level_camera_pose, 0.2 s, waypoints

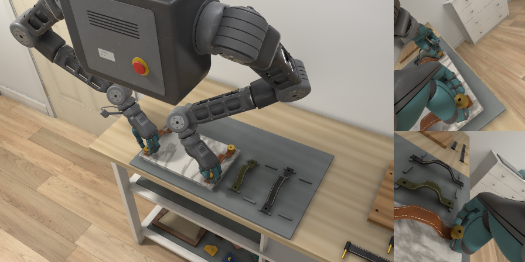R -21 1040 889, -1 100 0, 70 0 -71, 30, tips 15 25 124, 23 69 126, 6 70 125, -10 40 66. L -239 1039 1026, 1 100 1, -77 0 64, 30, tips 15 -24 124, 24 -69 125, 6 -69 125, -10 -40 66. Base. Camera 1094, -4 69 73, 100 6 0
R495760472499600500570500429030t500500500i500500500m500500500r500500500 L440760506501600501423500564030t500500500i500500500m500500500r500500500 B500500500

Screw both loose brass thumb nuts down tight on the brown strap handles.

R495760472500600499596500473018t500506500i500493500m500495500 L440760506501600501406500535019t500494500i500507500m500505500r500500499
